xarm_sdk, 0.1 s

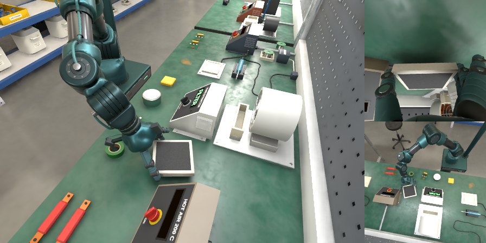R 497 -442 46, 39 17 -91, -38 92 1, 126, tips 0 -74 145, 35 94 137, 12 72 147, -12 71 147, -35 92 138. Camera 684 -783 593, -21 67 -71, 94 34 4
arm.set_servo_cartesian([497.4, -441.6, 45.9, 179.2, 24.9, -157.9])
arm.set_gripper_position(850)
arm.move_thumb(0.0, -73.7, 145.2)
arm.move_index(34.5, 93.7, 136.7)
arm.move_middle(11.5, 71.6, 147.1)
arm.move_ring(-11.5, 70.6, 147.5)
arm.move_little(-34.5, 91.8, 138.2)

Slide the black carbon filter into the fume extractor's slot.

arm.set_servo_cartesian([497.5, -441.6, 69.4, 179.2, 25.0, -157.8])
arm.set_gripper_position(752)
arm.move_thumb(0.0, -46.2, 151.9)
arm.move_index(34.5, 88.3, 140.3)
arm.move_middle(11.5, 48.8, 152.8)
arm.move_ring(-11.5, 47.6, 152.2)
arm.move_little(-34.5, 89.9, 139.4)
